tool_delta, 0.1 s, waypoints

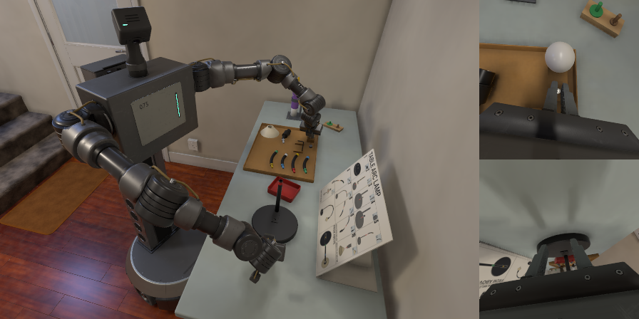R 105 811 551, 18 74 65, -97 1 26, 44. L 403 826 1266, 25 84 48, 89 -1 -46, 8. Base. Camera 863, 0 62 79, 100 0 0

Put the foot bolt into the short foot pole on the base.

R500500500501500501500 L505500493502500500492 B500500500
